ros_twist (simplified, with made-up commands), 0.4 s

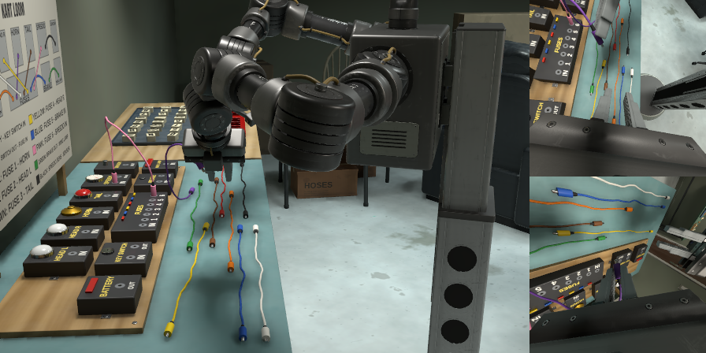R 438 238 178, 0 72 -69, -62 54 56, 12. L 349 344 180, 17 -61 -77, -96 -27 0, 23. Base. Camera -104 1410 536, 31 -90 -30, -95 -32 -1

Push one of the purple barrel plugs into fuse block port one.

right_twist: {linear: {x: 0.161, y: -0.013, z: -0.054}, angular: {x: 0.03, y: -0.91, z: 0.63}}
right_gripper: {position: 0.000}
left_twist: {linear: {x: 0.000, y: 0.000, z: 0.000}, angular: {x: 0.00, y: 0.00, z: 0.00}}
left_gripper: {position: 0.023}
cmd_vel: {linear: {x: 0.000, y: 0.000}, angular: {z: 0.000}}
